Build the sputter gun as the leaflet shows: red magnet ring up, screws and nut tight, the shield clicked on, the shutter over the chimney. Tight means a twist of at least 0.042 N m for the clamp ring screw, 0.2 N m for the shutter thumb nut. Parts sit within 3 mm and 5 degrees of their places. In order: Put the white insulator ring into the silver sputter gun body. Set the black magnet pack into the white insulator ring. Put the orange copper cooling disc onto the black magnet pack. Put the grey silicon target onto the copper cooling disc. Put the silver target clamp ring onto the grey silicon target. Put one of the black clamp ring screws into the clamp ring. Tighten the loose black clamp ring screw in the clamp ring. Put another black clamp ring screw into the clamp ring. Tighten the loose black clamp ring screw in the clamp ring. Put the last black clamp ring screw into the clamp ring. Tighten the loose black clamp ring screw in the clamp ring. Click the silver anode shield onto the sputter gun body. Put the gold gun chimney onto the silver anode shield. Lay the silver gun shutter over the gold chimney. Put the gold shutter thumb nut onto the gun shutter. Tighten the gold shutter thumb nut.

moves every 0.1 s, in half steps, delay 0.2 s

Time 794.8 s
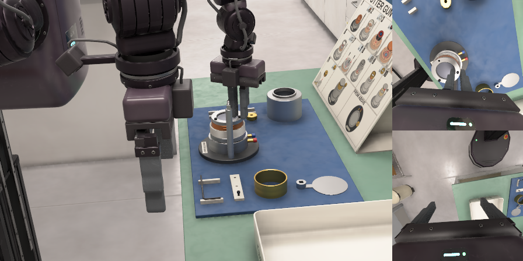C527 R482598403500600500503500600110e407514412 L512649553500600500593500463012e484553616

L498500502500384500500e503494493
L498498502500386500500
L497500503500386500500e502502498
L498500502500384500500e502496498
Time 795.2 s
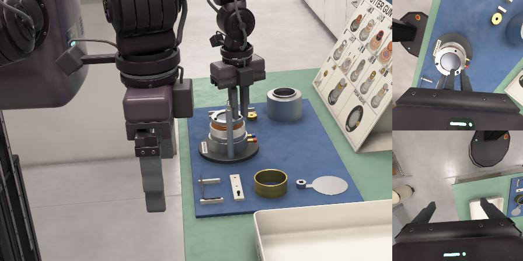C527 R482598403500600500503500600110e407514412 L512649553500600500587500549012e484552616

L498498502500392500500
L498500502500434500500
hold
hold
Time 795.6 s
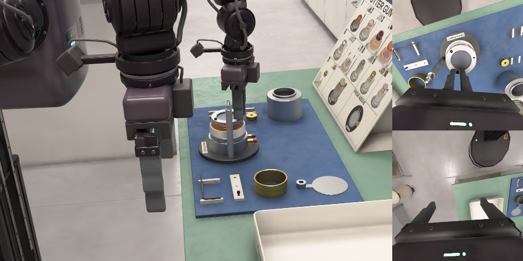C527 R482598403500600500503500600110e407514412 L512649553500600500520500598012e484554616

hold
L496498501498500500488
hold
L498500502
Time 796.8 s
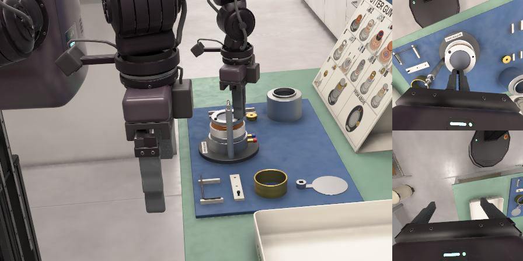C527 R482598402500600500503500600110e407514412 L512649553500600500546500589005e484552616

L498500502500614498500
L498500502500616498500e499478488
L498500502500616498500
L498500502500614498500e500476484
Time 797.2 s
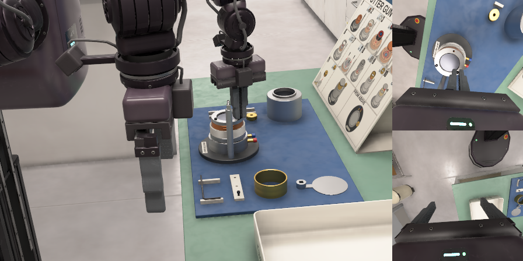C527 R482598403500600500503500600110e407514412 L512649553500600499598500521005e484548614

L498500502500614500500
L498500502502616500500
L498500502500616498500e501498496
L498500502500614498500
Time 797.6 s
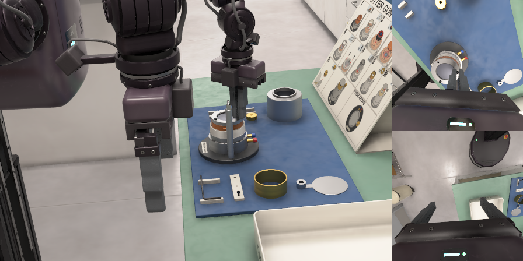C527 R482598403500600500503500600110e407514412 L512649553499600500577500437005e483543611

L498500502500616500500e502502500
L498500502500616500500
L498500502500614500500e501506504
L498500502500614500500
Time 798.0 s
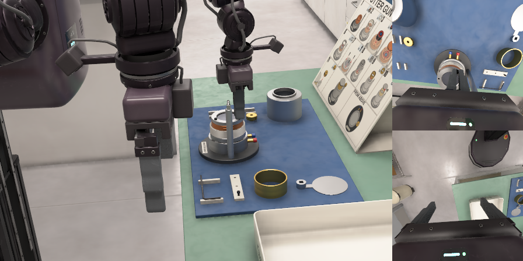C527 R482598403500600500503500600110e407514412 L512649553500600500499500400005e483542611

L498500502498616500500e500502500
L498500502498616500500
L498500502500616498500e501498496
L498500502500616498500e502504500
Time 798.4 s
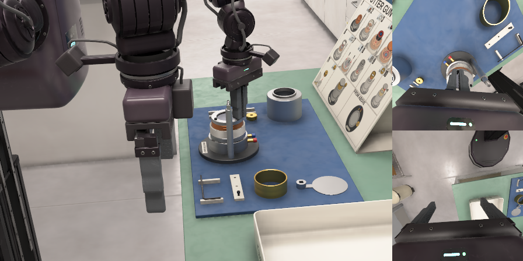C527 R482598403500600500503500600110e407515412 L512649553500600500422500437005e483542611

L498500502500616500500e502506502
L498500502500614500500e503506497
L498500502500616500500
L498500502500616500500
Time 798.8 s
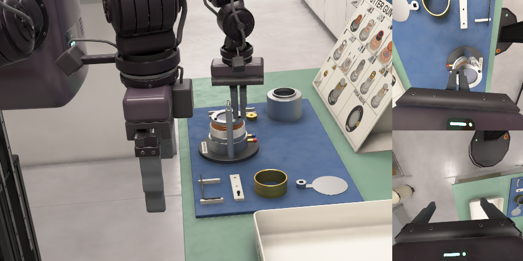C527 R482598403500600500503500600110e407514412 L512649553500600500402500521005e483542611

L498500500500616498500
L498500500500590500500
L498500502500542500500
L498500502
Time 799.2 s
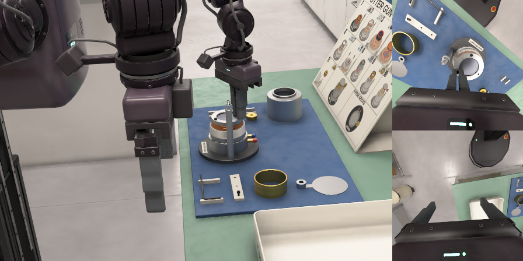C527 R482598403500600500503500600110e407514412 L512649553500600500452500588005e483539609

hold
hold
L498500502500500500511
hold
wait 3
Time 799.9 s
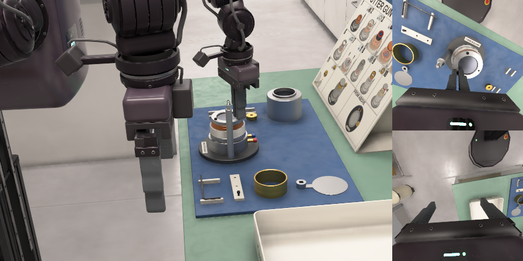C527 R482598403500600500503500600110e407514412 L512649553500600500462500592005e483538608

hold
L498494500500494500500
L498484500500484500500
L506480488500474498500
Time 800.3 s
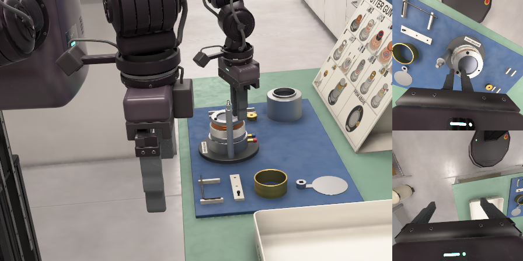C527 R482598403500600500503500600110e407514412 L512649553500600500462500592016e483538608

L518486469500466500500
L531496446500448500500
L541504427500418500500
L538510415500398500500
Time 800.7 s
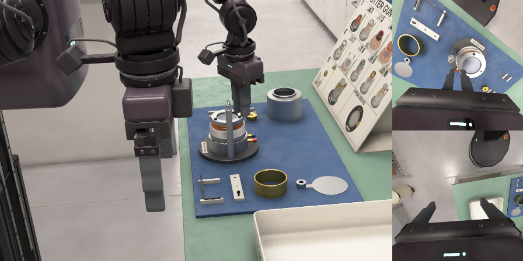C527 R482598403500600500503500600110e407514412 L514646550500600500445500584016e484538606

L525514412500390500500
L501516416500390498500
L478514419500390498500e518542443
L458516423498392498500e513540448
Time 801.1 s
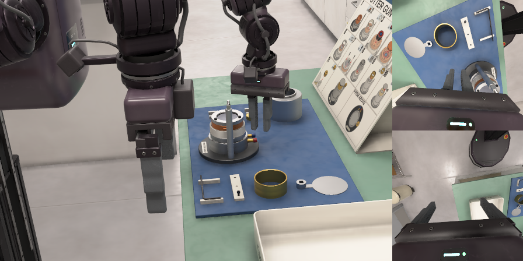C527 R482598402500600500503500600110e407514412 L523648531499600500403499526016e492546591

L443520429500394498500
L443530439500408500500e505536452
L454542453500430500500e502526454
L471544470500454500500e502530463
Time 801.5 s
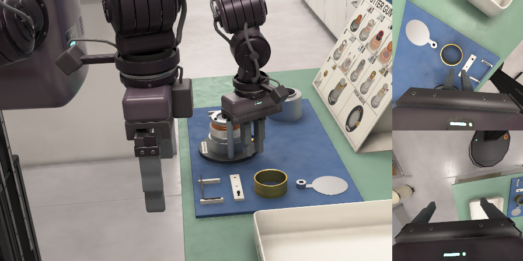C527 R482598403500600500503500600110e407514412 L516652515500600500411500454016e495556580

L485536487500478498500e502526481
L493524497498492498500e500514492
Le499508496
L498498502500500500500
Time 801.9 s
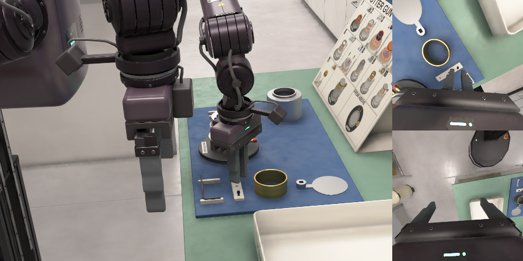C527 R482598402500600500503500600110e407514412 L508660505500600500441500419016e496562572

L497498503
hold
L498506502
L498516502
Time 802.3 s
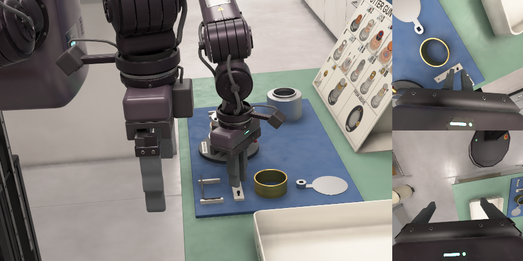C527 R482598403500600500503500600110e407514412 L508663505500600500443500418016e496563572

L497522503
L497524503
L498516502
hold
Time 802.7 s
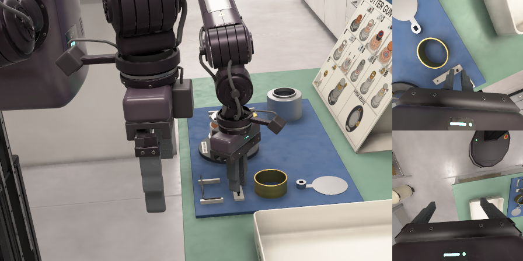C527 R482598403500600500503500600110e407514412 L508665505500600500443500418016e496565571

hold
hold
L498500502500500500484
hold
hold
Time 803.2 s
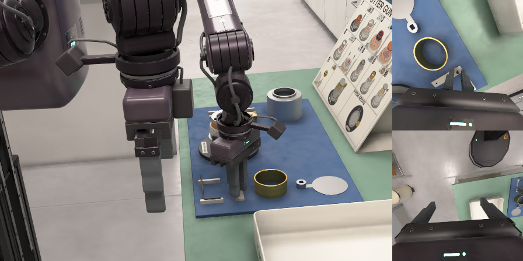C527 R482598403500600500503500600110e407514412 L508668505500600500443500418016e496566571

hold
hold
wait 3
L498492500
L498482500
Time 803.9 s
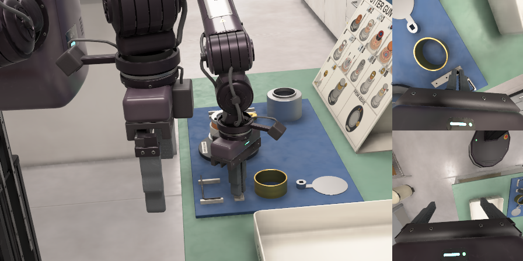C527 R482598403500600500503500600110e407514412 L508668505500600500443500418005e496566571

L494468510500488500500
L486454522500466500500
L477450536500440500500e501474539
L468458550500416500500e498464546
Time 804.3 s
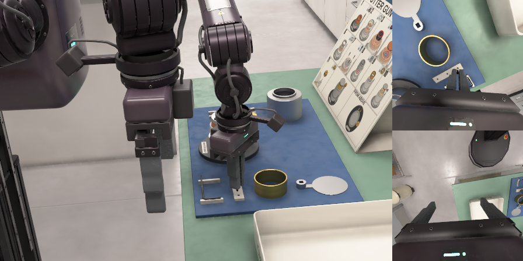C527 R482598402500600500503500600110e407514412 L507663506500600500449500414005e496564572

L464466557500402500500e495466552
L464472557500396500500e493470551
L466474557500396502500e491480551
L470476558500396502500e488474554
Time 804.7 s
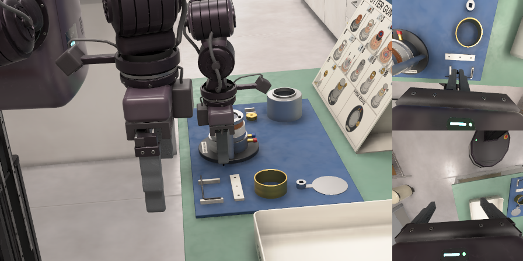C527 R482598403500600500503500600110e407514412 L500654517501600500513500401005e495557584

L476476559500396502500e485478553
L482476557500396500500e482476549
L489478558500396500500e479478552
L497476558500396500500e478488556
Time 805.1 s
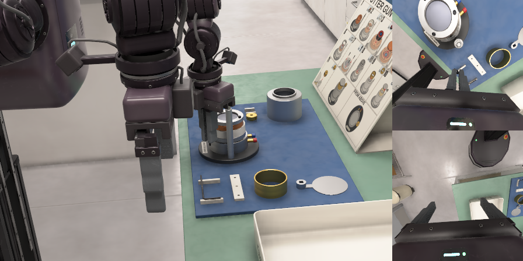C527 R482598403500600500503500600110e407514412 L494649530500600500581500441005e492552596

L503476559500396502500e473480553
L509476559500396502500e471482552
L518476560500398500500e469494554
L524476560500398500500e467484546
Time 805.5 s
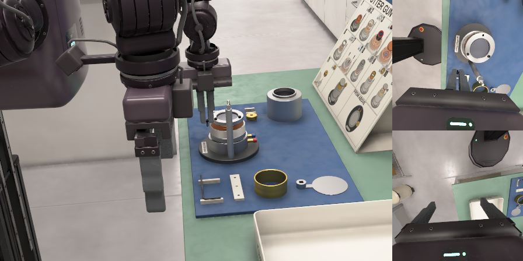C527 R482598403500600500503500600110e407514412 L494644542500600500598500517005e486547609

L528480561500396500500e468486540
L530486559500396500500e470502542
L527500555500406500500e477516536
L523518546500422500500e487522525
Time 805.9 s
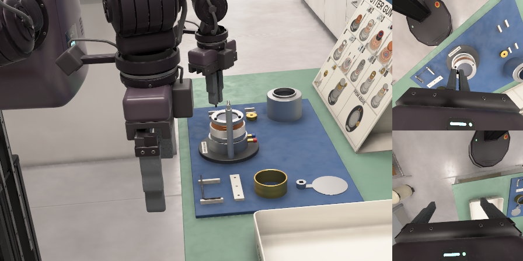C527 R482598403500600500503500600110e407514412 L500639556500600500556500583005e478544620

L515528531500446500500
L506528517500474500500
L499520506500492500500
hold
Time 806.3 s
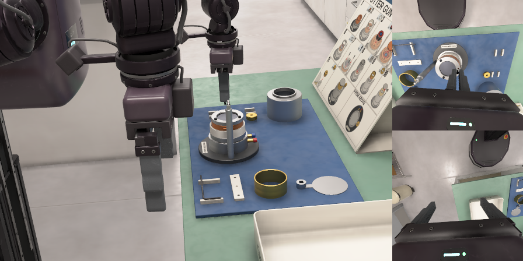C527 R482598403500600500503500600110e407514412 L505644564500600500507500600005e475549627

hold
hold
L498498502500500500500
L498500502
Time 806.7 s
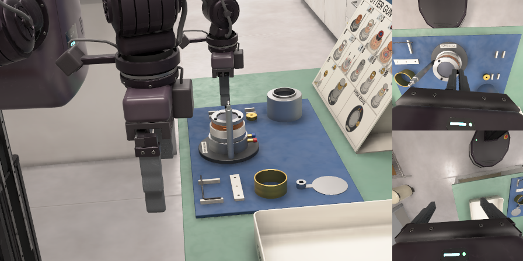C527 R482598403500600500503500600110e407514412 L505645564500600500506500600005e475550627

L500502500
L498504500
L498502500
L498502500
L498502500
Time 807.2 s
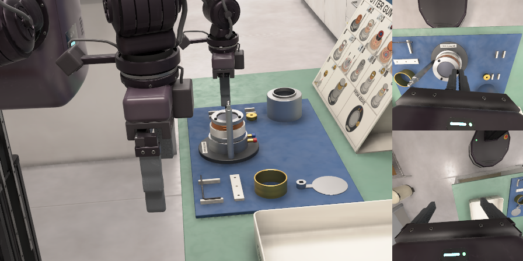C527 R482598403500600500503500600110e407514412 L505646564500600500506500600005e475550626

L498502502
L498502502
L498502502
hold
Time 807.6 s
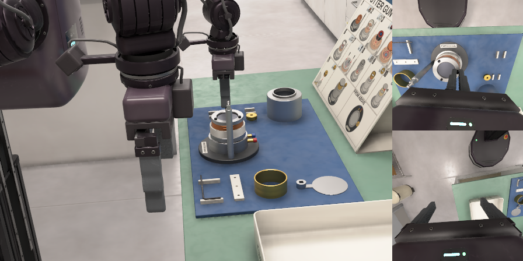C527 R482598403500600500503500600110e407514412 L505647564500600500506500600005e475551626

hold
L496502501
L496506501
L498506502
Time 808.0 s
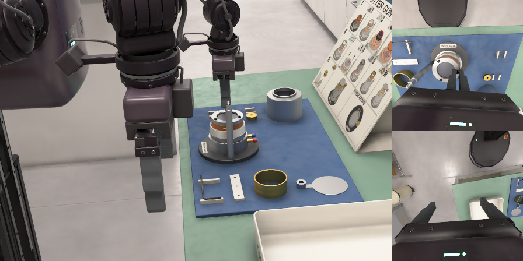C527 R482598403500600500503500600110e407514412 L505647564500600500506500600005e476551626

L498504502
L498504502
L496504501500506500500
L496502501500538500500
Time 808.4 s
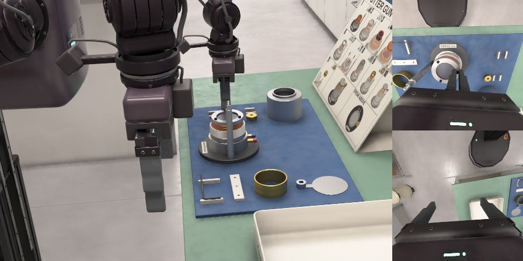C527 R482598403500600500503500600110e407514412 L505648564500600500506500600005e476551626

L496502501500572500500e503488493
L496502501500588500500
L496502501500592500500
L497502503500592500500e502486491
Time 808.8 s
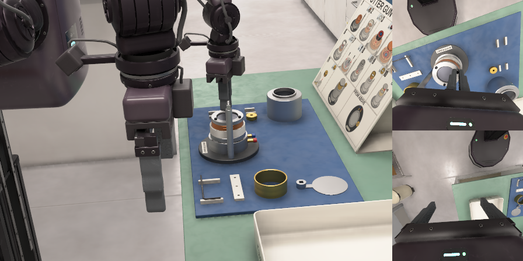C527 R482598403500600500503500600110e407514412 L505649564500600500542500591005e476550626

L497502503500584500500
L497498503500552500500
L497492503
L497492503500504500500
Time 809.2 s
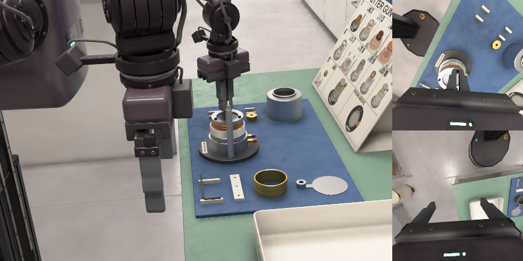C527 R482598402500600500503500600110e407515412 L505649564500600500587500549005e476547625

hold
hold
hold
L497496503500548500500
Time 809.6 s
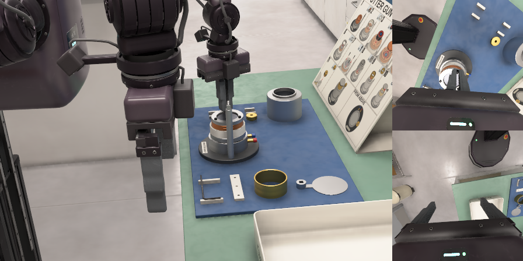C527 R482598403500600500503500600110e407515412 L505649564500600500589500545005e476547625

L497498503500596500500e504484489
L497500503500610500500
L498500502500612500500e503498495
L499500504502612500500
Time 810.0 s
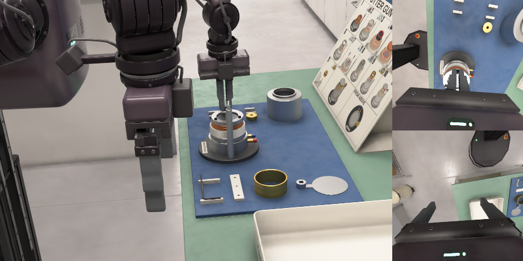C527 R482598403500600500503500600110e407514412 L505649564500600499599500510005e476546624

L499500504500612498500
L499500504500612498500e500506502
L499500504500612500500
L500500502500612500500
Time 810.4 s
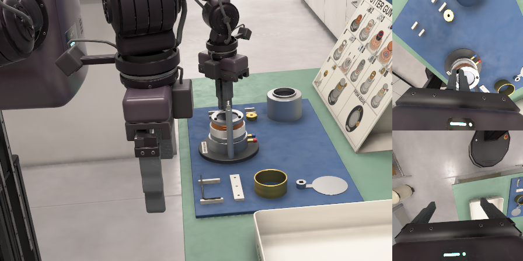C527 R482598402500600500503500600110e407514412 L504649564500600500564500423005e476544623

L500500502500612498500e502504498
L500500502500612498500
L500500502500612498500
L500500502500612498500e502506500
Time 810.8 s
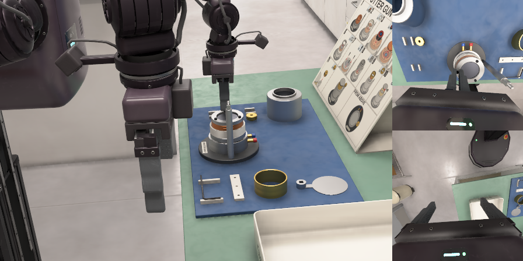C527 R482598403500600500503500600110e407514412 L504649564500600500483500401005e476545624

L500500502500612500500
L500500500500612500500
L500500500500612498500e502504500
L500500500498612498500
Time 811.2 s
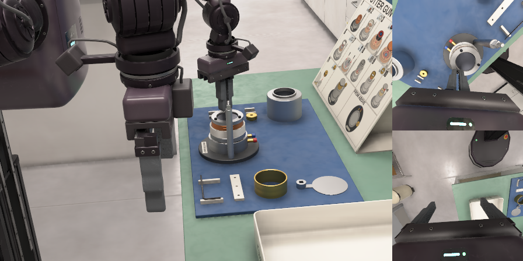C527 R482598403500600500503500600110e407514412 L505649564500600500414500449005e476545624

L500500500498612500500
L498500500500612500500e503500495
L498500500500612500500e502506500
L498500500500612500500
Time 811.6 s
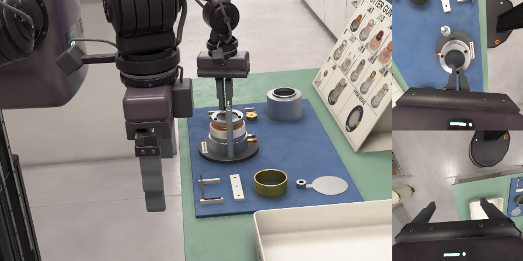C527 R482598403500600500503500600110e407514412 L505649564500600500406500533005e476544623

L498500500500604500500
L498500500500564500500
L498500500500522500500
hold
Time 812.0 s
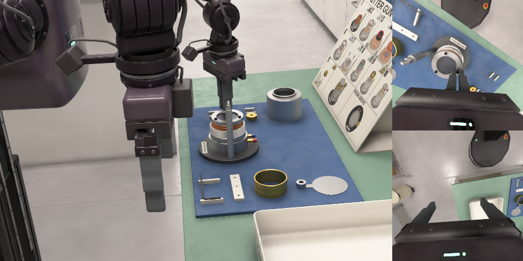C527 R482598403500600500503500600110e407515412 L505649564500600500457500590005e476544623

hold
L498500500500500500510
L498500500500500500507
hold
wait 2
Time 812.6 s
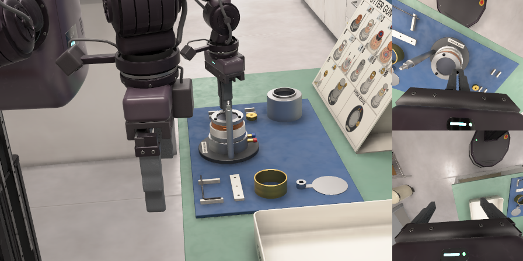C527 R482598403500600500503500600110e407515412 L505649564500600500461500592005e476543622

hold
L497498503498492498500
L497498503498452498500
L498498502500412500500
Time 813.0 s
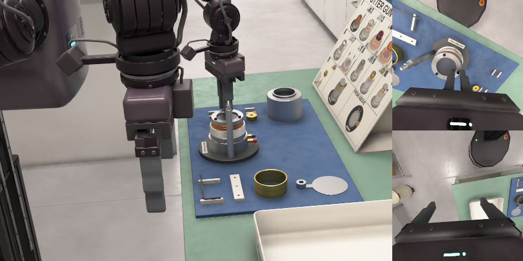C527 R482598403500600500503500600110e407515412 L505649564500600500460500592012e476543622

L498498502500396502500
L498498500500392500500e503514503
L498500502500392500500
L498500502500392500500
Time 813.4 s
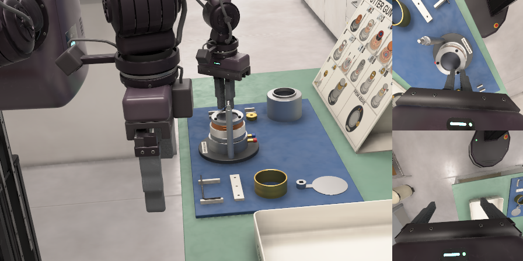C527 R482598403500600500503500600110e407515412 L505648564500600500412500548012e476546624

L497500503500392500500e502512502
L498498500500392500500
L498498500500392500500
L498500502500392500500
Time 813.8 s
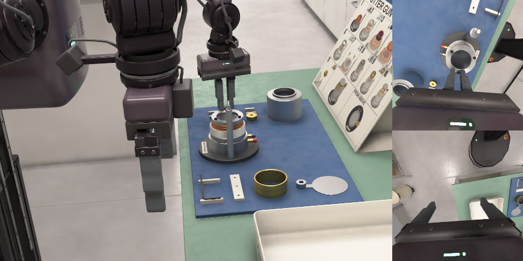C527 R482598403500600500503500600110e407514412 L505648564500600500406500466012e476549625

L498500502500392498500e500510502
L498500502500392498500
L496500501500392500500
L496498501500392500500e503500495
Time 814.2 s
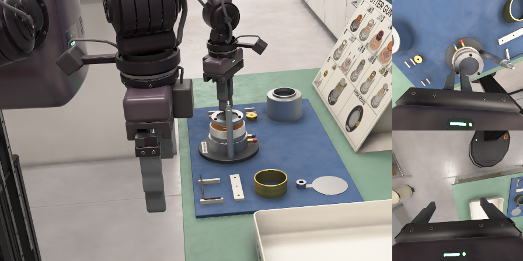C527 R482598403500600500503500600110e407514412 L505648564500600500462500408012e476552627

L498498502500392500500e503488493
L498498502500392500500
L498500500500392500500
L498500502500392500500e503500495
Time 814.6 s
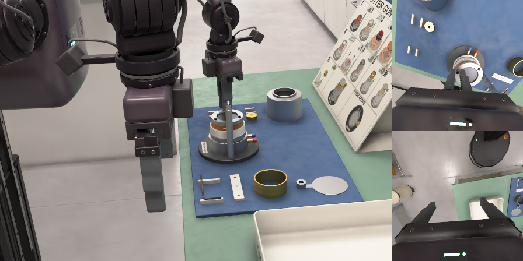C527 R482598403500600500503500600110e407514412 L505648564500600500534500406012e476553627

L498500502500392500500e503488493
L498498502500392500500
L496498501500392500500e501510504
L497500503500392500500e502494498
